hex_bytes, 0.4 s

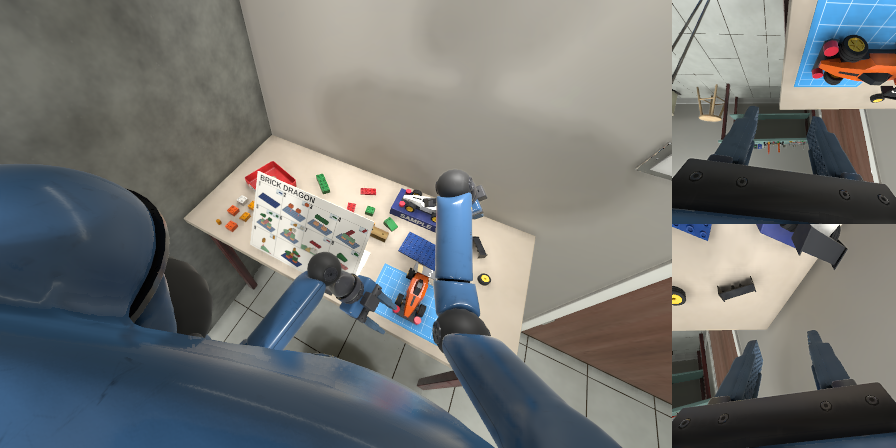R 407 625 476, 61 74 30, -19 -23 96, 52. L 123 694 175, 67 68 -29, 53 -17 83, 56. Base. Camera 837, 0 83 55, 100 0 0

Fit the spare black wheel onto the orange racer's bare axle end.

80080080080080080072780080080080080080067B7254FA744
